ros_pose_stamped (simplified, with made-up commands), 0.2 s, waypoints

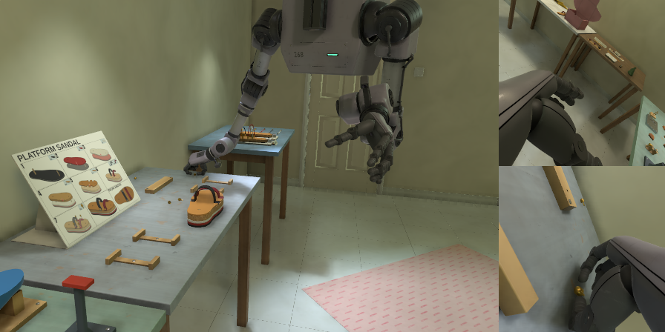R -17 -706 4, -20 -46 -86, 73 -66 19, 10, tips 16 29 108, 22 64 109, 5 43 74, -11 40 66, -27 38 60. L 407 310 352, 84 -29 -45, -22 -95 20, 96, tips 15 12 123, 26 -105 124, 5 -106 125, -16 -106 122, -40 -102 103. Base. Camera 1118 669 526, -72 -65 -26, -67 74 3
right_pose: {position: {x: -0.0172, y: -0.7057, z: 0.0036}, orientation: {x: 0.892, y: 0.368, z: -0.188, w: 0.182}}
right_gripper: {position: 0.0096}
right_thumb: {thumb_x: 0.0156, thumb_y: 0.0291, thumb_z: 0.1085}
right_index: {index_x: 0.0224, index_y: 0.0639, index_z: 0.1094}
right_middle: {middle_x: 0.0050, middle_y: 0.0434, middle_z: 0.0745}
right_ring: {ring_x: -0.0113, ring_y: 0.0402, ring_z: 0.0664}
right_little: {little_x: -0.0270, little_y: 0.0376, little_z: 0.0601}
left_pose: {position: {x: 0.4075, y: 0.3101, z: 0.3520}, orientation: {x: 0.851, y: -0.044, z: 0.503, w: 0.146}}
left_gripper: {position: 0.0960}
left_thumb: {thumb_x: 0.0150, thumb_y: 0.0120, thumb_z: 0.1231}
left_index: {index_x: 0.0259, index_y: -0.1054, index_z: 0.1244}
left_middle: {middle_x: 0.0050, middle_y: -0.1062, middle_z: 0.1253}
left_ring: {ring_x: -0.0161, ring_y: -0.1063, ring_z: 0.1217}
left_little: {little_x: -0.0397, little_y: -0.1020, little_z: 0.1032}
base: {forward: 0.0000, left: 0.0000, turn_left: 0.000}

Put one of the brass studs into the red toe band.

right_pose: {position: {x: -0.0169, y: -0.7067, z: 0.0007}, orientation: {x: 0.893, y: 0.368, z: -0.186, w: 0.182}}
right_gripper: {position: 0.0095}
right_thumb: {thumb_x: 0.0159, thumb_y: 0.0289, thumb_z: 0.1078}
right_index: {index_x: 0.0223, index_y: 0.0641, index_z: 0.1095}
right_middle: {middle_x: 0.0050, middle_y: 0.0433, middle_z: 0.0745}
right_ring: {ring_x: -0.0113, ring_y: 0.0402, ring_z: 0.0665}
right_little: {little_x: -0.0270, little_y: 0.0376, little_z: 0.0602}
left_pose: {position: {x: 0.4074, y: 0.3099, z: 0.3520}, orientation: {x: 0.851, y: -0.044, z: 0.503, w: 0.146}}
base: {forward: 0.0002, left: 0.0000, turn_left: 0.000}
